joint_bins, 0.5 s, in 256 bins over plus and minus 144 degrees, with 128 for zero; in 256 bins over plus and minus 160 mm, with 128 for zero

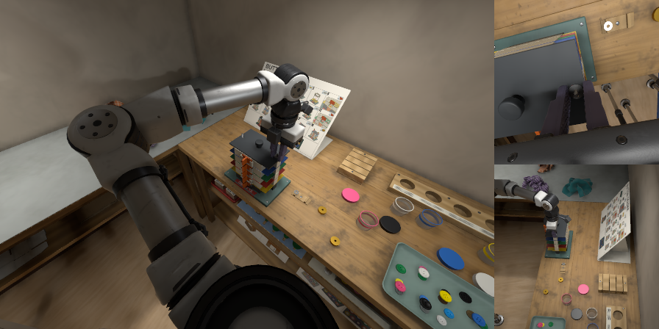R joints -58 107 82 113 72 91 -23, 678 -7 185, 0 1 -100, -55 -83 -1, 17. Torso joints 603. Base. Head 10 47. Camera 248 13 594, 67 11 -73, 17 -99 0

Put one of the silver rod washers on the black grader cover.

128 128 127 128 128 128 128 66 128 128 128 128 128 128
